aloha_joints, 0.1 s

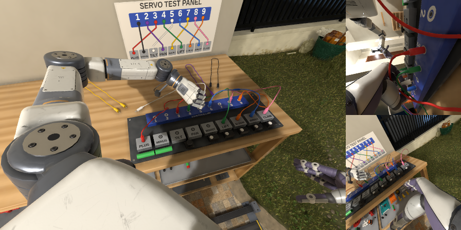R joints 14 67 -25 128 -91 40 -129, 426 -143 106, -21 82 -53, 98 15 -15, 96, tips 15 -12 123, 21 106 124, 4 106 125, -13 107 122, -28 104 102. L joints 72 70 -90 95 -26 49 23, 546 239 70, 67 -51 -55, 58 81 -5, 1, tips 18 -35 106, 18 -57 108, 6 -45 63, -10 -43 56, -22 -42 51. Torso joints 617. Base. Head 40 50. Camera 109 49 524, 49 41 -77, 64 -77 0
[1.255, 1.217, -1.566, 1.658, -0.454, 0.859, 0.398, 0.01, 0.018, -0.035, 0.106, 0.018, -0.057, 0.108, 0.006, -0.045, 0.063, -0.010, -0.043, 0.056, -0.022, -0.042, 0.051, 0.245, 1.173, -0.433, 2.227, -1.590, 0.702, -2.259, 1.00, 0.015, -0.012, 0.123, 0.021, 0.106, 0.124, 0.004, 0.106, 0.125, -0.013, 0.107, 0.122, -0.028, 0.104, 0.102, 0.617, 0.000, 0.000, 0.000, 0.696, 0.874]

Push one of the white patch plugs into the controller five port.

[1.254, 1.217, -1.566, 1.657, -0.455, 0.858, 0.399, 0.00, 0.019, -0.041, 0.103, 0.019, -0.050, 0.105, 0.006, -0.045, 0.063, -0.010, -0.042, 0.056, -0.021, -0.041, 0.052, 0.245, 1.173, -0.433, 2.226, -1.590, 0.702, -2.259, 1.00, 0.015, -0.012, 0.123, 0.021, 0.106, 0.124, 0.004, 0.106, 0.125, -0.013, 0.107, 0.122, -0.028, 0.104, 0.102, 0.617, 0.000, 0.000, 0.000, 0.694, 0.873]
